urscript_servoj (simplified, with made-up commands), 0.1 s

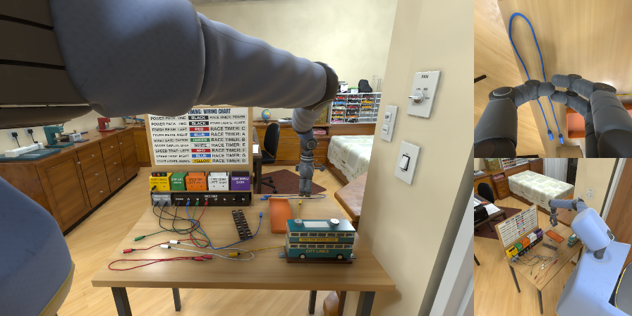R joints 87 50 -121 43 -63 22 -74, 844 -791 35, 1 0 -100, -96 28 -1, 0, tips 0 -8 158, 15 6 160, -15 6 160. Torso joints 792. Base. Camera -121 -425 556, 95 -4 -31, -5 -100 -2
servoj([1.5116, 0.8668, -2.1186, 0.7560, -1.0969, 0.3879, -1.2843])
rq_move(255)
set_thumb([0.000, -0.008, 0.158])
set_index([0.015, 0.006, 0.160])
set_middle([-0.015, 0.006, 0.160])
set_torso([0.792])
set_base([0.000, 0.000, 0.0000])

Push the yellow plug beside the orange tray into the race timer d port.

servoj([1.4963, 0.8993, -2.0328, 0.7697, -1.1324, 0.3526, -1.0694])
rq_move(237)
set_thumb([0.000, -0.019, 0.159])
set_index([0.015, 0.017, 0.160])
set_middle([-0.015, 0.017, 0.160])
